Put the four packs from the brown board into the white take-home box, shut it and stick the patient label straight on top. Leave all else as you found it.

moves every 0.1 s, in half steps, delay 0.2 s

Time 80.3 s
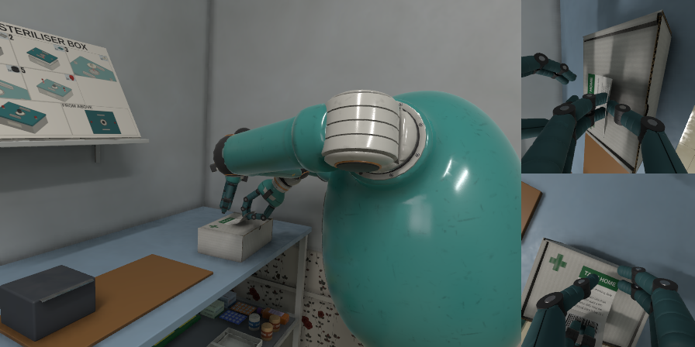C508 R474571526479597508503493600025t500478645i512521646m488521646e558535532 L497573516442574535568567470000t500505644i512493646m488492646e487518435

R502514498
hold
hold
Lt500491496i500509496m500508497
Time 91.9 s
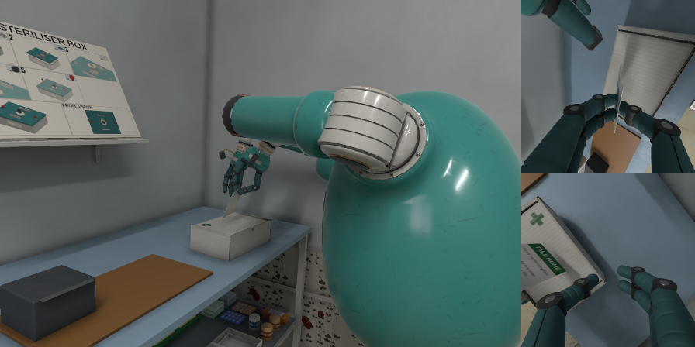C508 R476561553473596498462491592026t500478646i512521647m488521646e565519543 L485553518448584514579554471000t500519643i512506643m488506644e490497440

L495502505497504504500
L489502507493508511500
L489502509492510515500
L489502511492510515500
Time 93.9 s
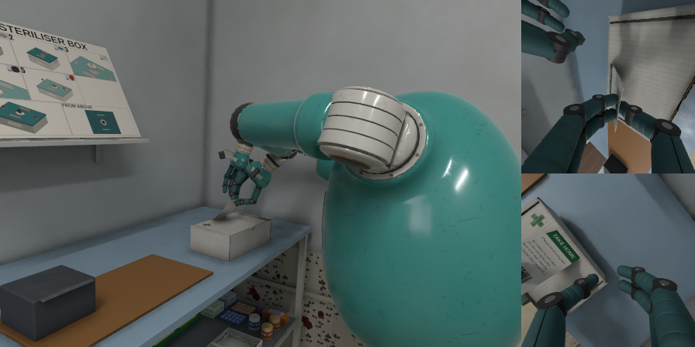C508 R475562549474597500469491595026t500478646i512521647m488521646e564520542 L486564519433573517562567459000t500520643i512506643m488507643e495502442

R489516447499534494500 L517534490510500517500
R489516449499534494500e475516477 L513530492510500517500
R490522451499530496500 L509520495507500511500
R492524457499528496500
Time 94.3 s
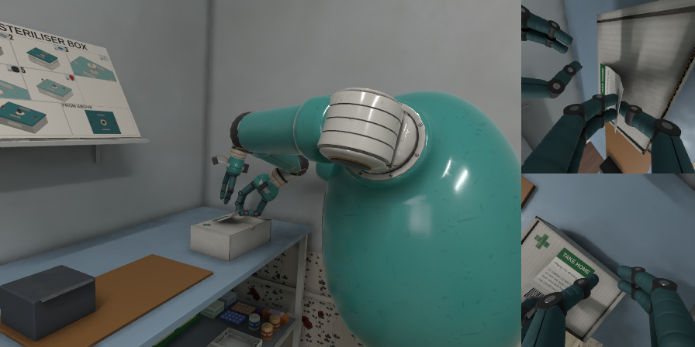C508 R473565539478597505490492599026t500478646i512521647m488521646e559522538 L489570517426564522555575464000t500520643i512506643m488507643e496507443

R495526462499524496500
R498526468498522498500
R498526472500518498500
R499526478500514498500
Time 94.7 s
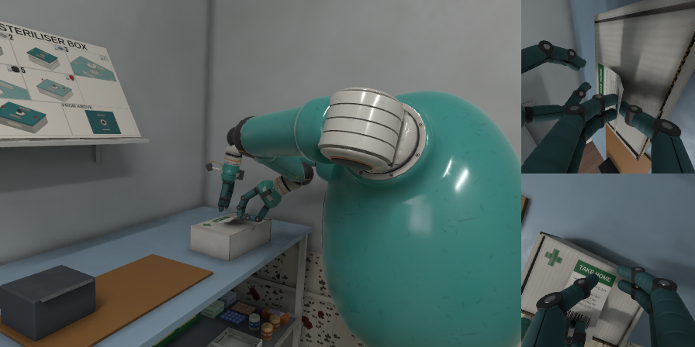C508 R471570530482598509510493599026t500478646i512521647m488521646e555526534 L490572516424561523552578466000t500520643i512506643m488507643e497508443

R498522486
R501520496
hold
R502508502
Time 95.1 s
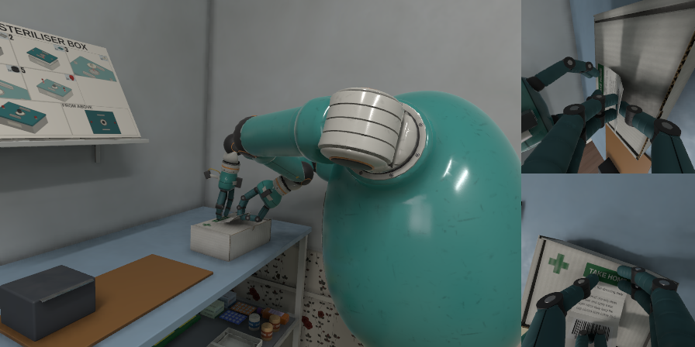C508 R471576526484598510518493598025t500479645i512521647m488521646e554528533 L490572516424561523552578466000t500520643i512506643m488507643e497508443

hold
hold
Rt500498501 Lt500496499i500503498m500504498
Lt500500501i500501500m500501500
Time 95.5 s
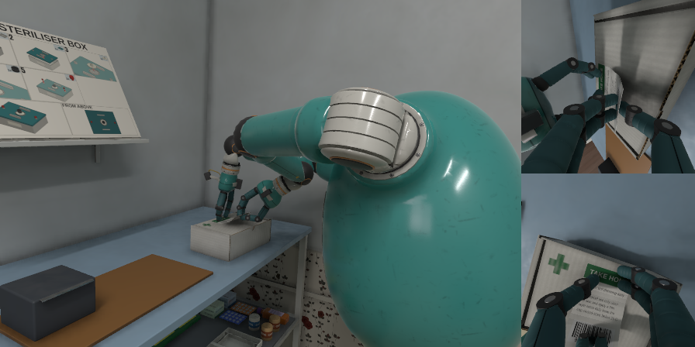C508 R471576526483598509518494598024t500479645i512521647m488521646e554529533 L490572516424561523552578466000t500520643i512506643m488507643e497508443

Lt500502500i500498500m500498500
Rt500497501 Lt500503500i500497500m500497500
Lt500504500i500496500m500496500
Lt500509500i500486501m500486501
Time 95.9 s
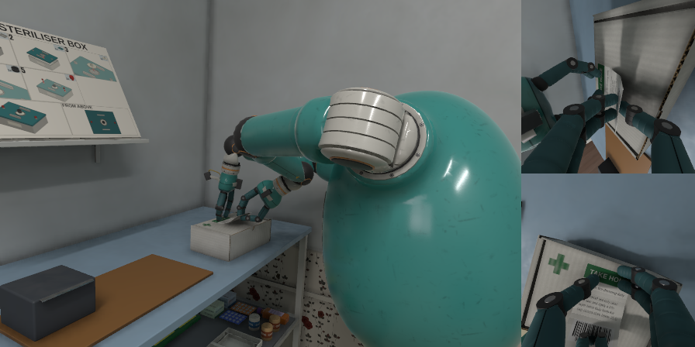C508 R471576526483598509518494598025t500479645i512521647m488521646e554529533 L490572516424561523552578466000t500521644i512505644m488506644e497508443

Rm500500501 Lt500512501i500478503m500482502
Lt500512501m500480502
Lt500510501i500485502m500484502
Rt500497502 Lt500507501
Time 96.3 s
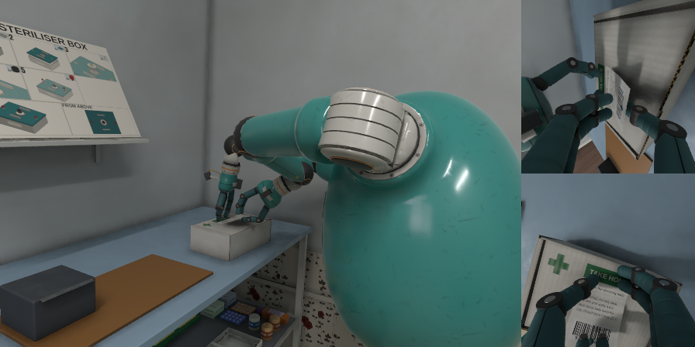C508 R471576526483598509518494598025t500479645i512521647m488521647e554529533 L490572516424561523552578466022t500531644i512491645m488493645e497508443

Rm500501500
Lm500497501
Lt500501500i500499500
Lt500500501
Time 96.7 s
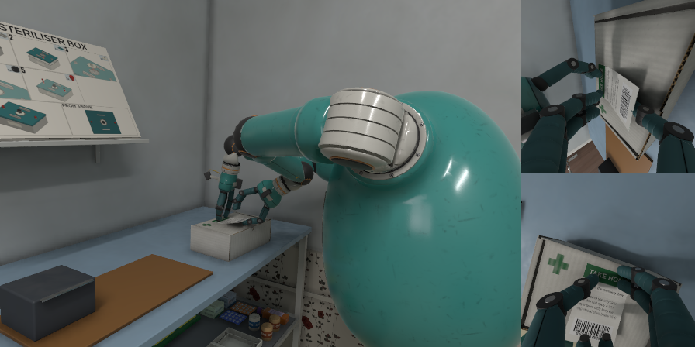C508 R471575526483598509518494598025t500478646i512521647m488521647e554528533 L490572516424561523552578466041t500538645i512480646m488480646e497508443

Rt500496501 Lt500499500
Lt500498500
Lt500498500
Lt500498500
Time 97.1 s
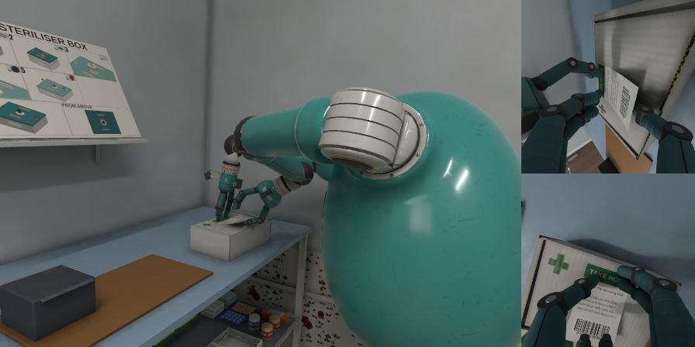C508 R471575526483598509518494598025t500479646i512521647m488521647e554528533 L490572516424561523552578466041t500537646i512480646m488479647e497508443

Rt500496501 Lt500498500
Lt500498500
hold
Rt500496501 Lt500498500
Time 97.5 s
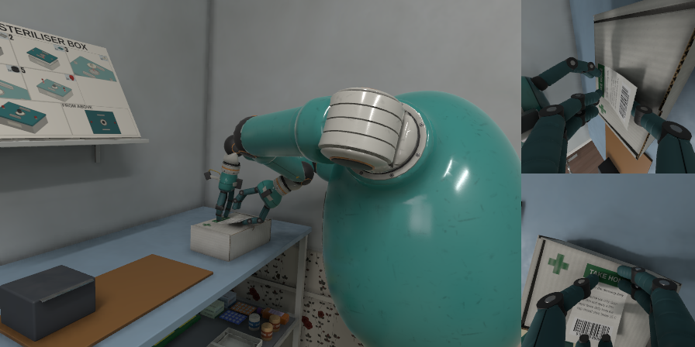C508 R471576526483598509518494598025t500478645i512521647m488521647e554529533 L490572516424561523552578466038t500535646i512479646m488479647e497508443

hold
hold
hold
hold
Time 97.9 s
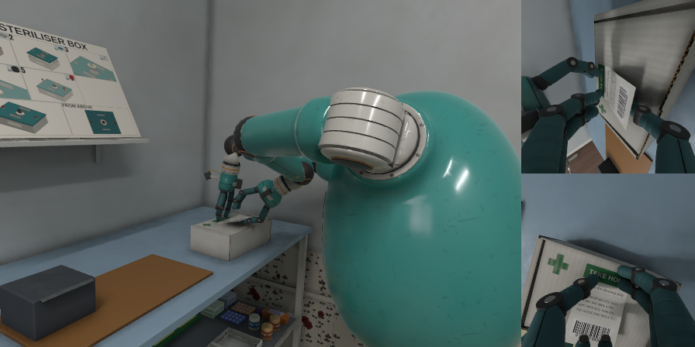C508 R471576526483598509518494598026t500478645i512521647m488521647e554528533 L490572516424561523552578466037t500533646i512479646m488479647e497508443

hold
hold
hold
hold
hold
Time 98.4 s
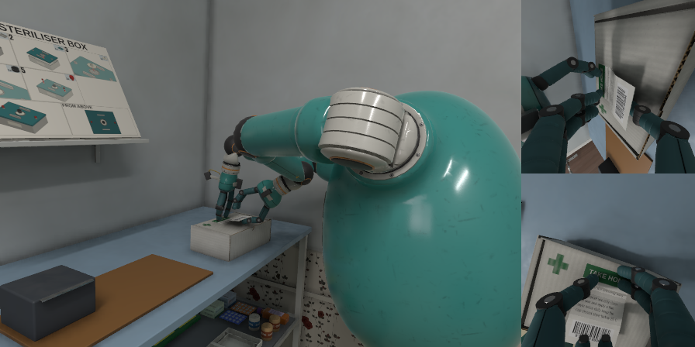C508 R471576526483598509518494598026t500478645i512521647m488521647e554528533 L490572516424561523552578466037t500533646i512479646m488479647e497508443

hold
Rt500496502 Lt500501500
hold
Lt500501499
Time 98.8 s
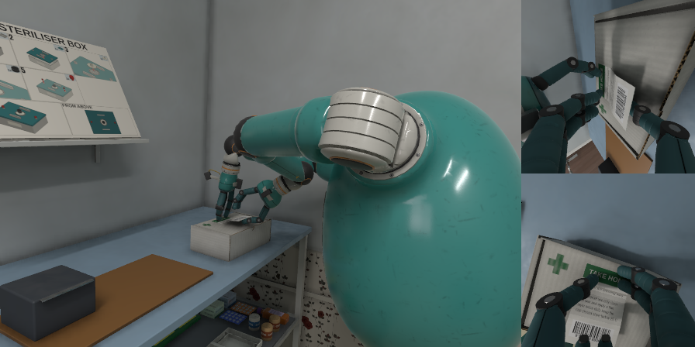C508 R471576526483598509518494598026t500478645i512521647m488521647e554528533 L490572516424561523552578466037t500533646i512479646m488479647e497508443

hold
hold
hold
hold
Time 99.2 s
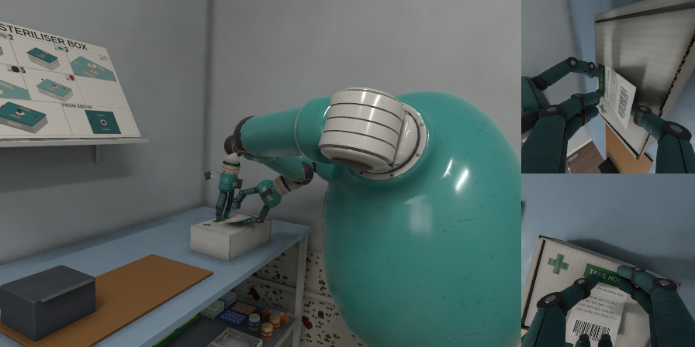C508 R471575526483598509518494598026t500478646i512521647m488521647e554528533 L490572516424561523552578466038t500534645i512479646m488479647e497508443

hold
Lt500500501
Rt500495501
hold
Lt500499500
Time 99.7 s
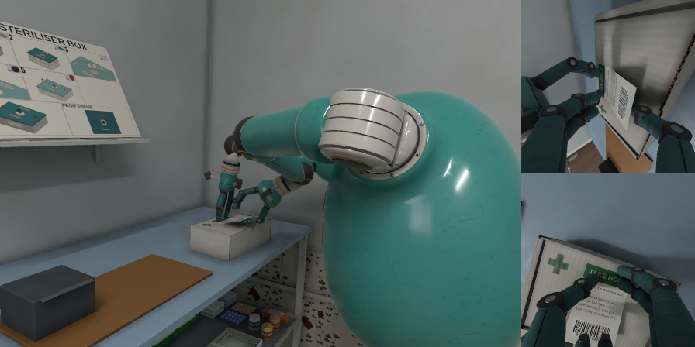C508 R471575526483598509518494598026t500478646i512521647m488521647e554528533 L490572516424561523552578466038t500534645i512479646m488479647e497508443

hold
hold
Rt500496501
hold
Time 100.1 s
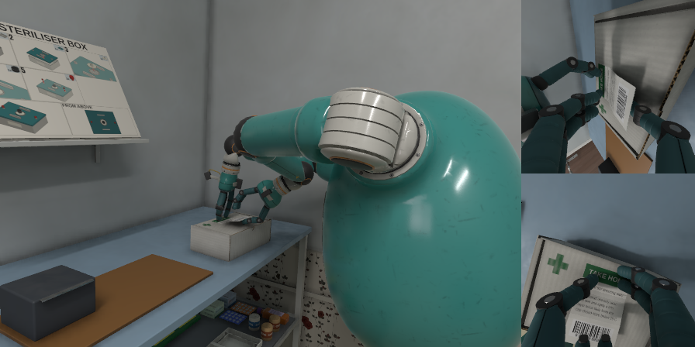C508 R471575526483598509518494598026t500478645i512521647m488521647e554528533 L490572516424561523552578466037t500534646i512479646m488479647e497508443

hold
hold
L504502498
L511502493
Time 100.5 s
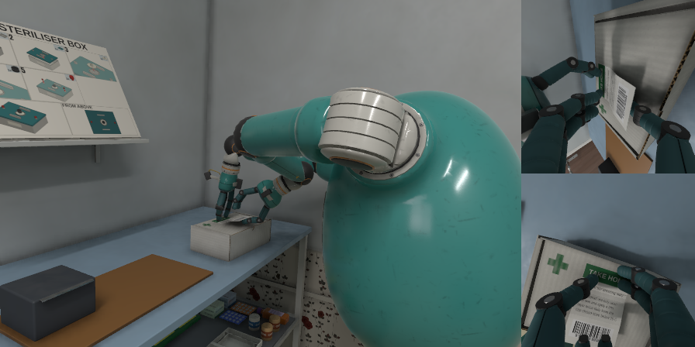C508 R471576526483598509518494598026t500478645i512521647m488521647e554528533 L490572516424561523552578466037t500533645i512479646m488479647e497508443

L519502488
L525500487
L528500484t500501500
Rt500498501 L526502485t500499500
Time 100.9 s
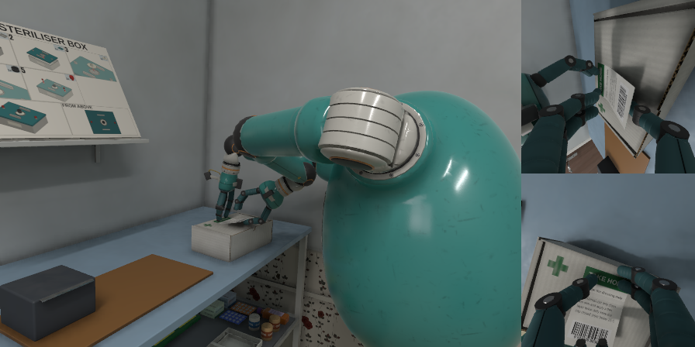C508 R472575526484598509518494598027t500477645i512521647m488521647e554528533 L493572514424561524552578466037t500533646i512479646m488479647e497508443

L531504478501504494500t500496500
L542506466505512489500t500494500
Rt500499501 L547512458508516485500t500493500e460504475
L547520458510518481500t500493500e456512469
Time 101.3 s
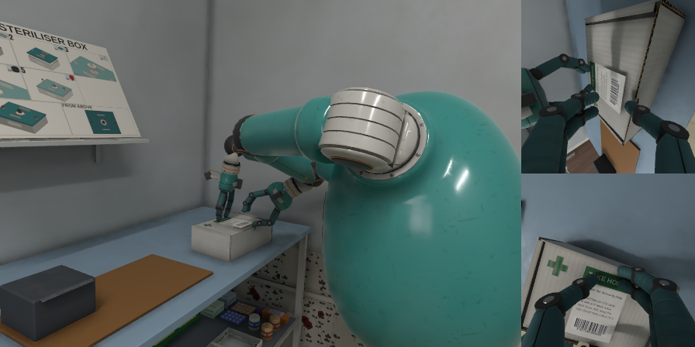C508 R472575526483598509518494598027t500476645i512521647m488521647e554528533 L500572509428563528554577465034t500530646i512479646m488479647e494507442

L534534465509520479500t500494500
L515552478509522479500
Rt500499501 L501564490510520481500
L492564497508516483500
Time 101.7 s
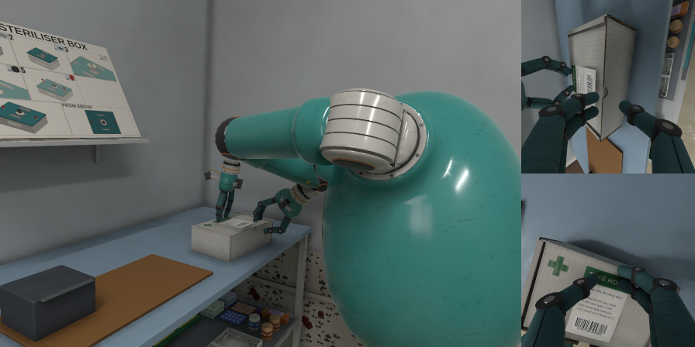C508 R472575526483598509518494598027t500477646i512521647m488521647e554529533 L508581501445571544560570462026t500523646i512479646m488479647e485511435

L486550502506512487500
L483530506
Rt500499501 L485514510
L493506507
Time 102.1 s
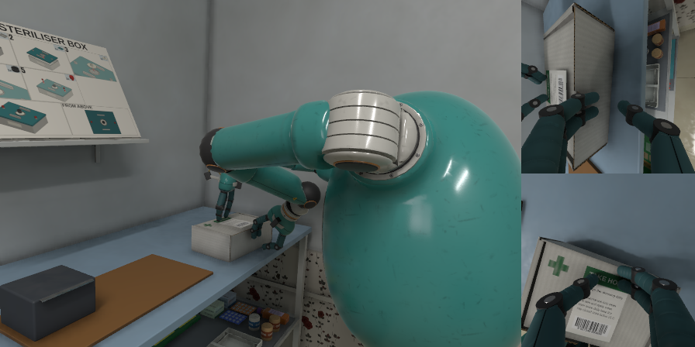C508 R471575526483598509518494598026t500478646i512521647m488521647e554529533 L506590502454573550562567460026t500522646i512479646m488479647e480516429

hold
L494502503
Lm500498500
hold
Lm500497500
R506508499502502500500 Lm500496501
R515508492502504500500t500499500
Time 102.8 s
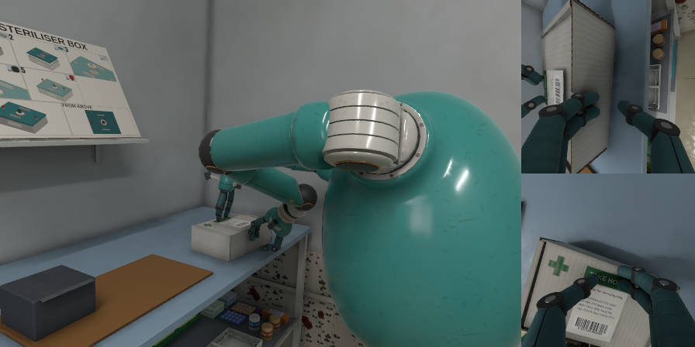C508 R471575526483598509518494598026t500478646i512521647m488521647e554529533 L506590502454573551562567460025t500522646i512479646m488481646e480516429

R527506487502506502500
R532506482502508504500 Lm500495501
R534506480502510504500
R534506480504510503500
